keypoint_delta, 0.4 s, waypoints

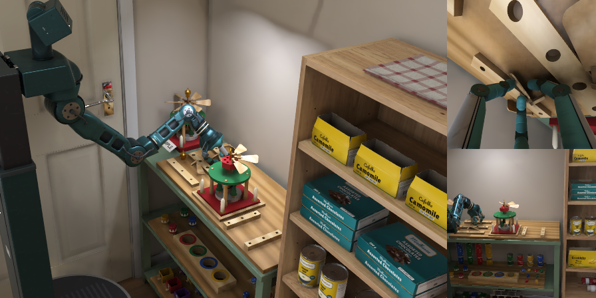R 34 1150 1939, 39 89 23, -70 12 71, 27, tips 0 -22 153, 18 11 152, -19 11 152. Base. Camera 1193, 2 50 87, 100 -4 0

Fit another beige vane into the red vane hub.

R502502499500499506506498500t500503500i498499500m501499500 B500500500
